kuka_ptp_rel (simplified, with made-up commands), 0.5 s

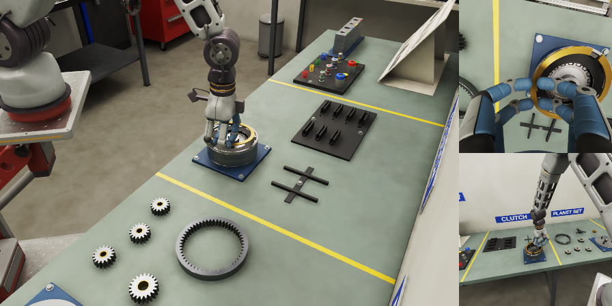R joints 19 38 114 -6 29 -74, 676 -178 963, -3 -5 -100, 49 87 -5, 6, tips 19 -12 130, 18 10 131, -18 11 131, -18 -11 131. Torso joints 538. Base. Camera 586 -927 1524, 11 78 -62, 99 -15 -1

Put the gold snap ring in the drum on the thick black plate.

PTP_REL {A1 -0.06, A2 0.62, A3 -0.10, A4 -0.10, A5 -0.52, A6 0.17}
GRIP(0.0)
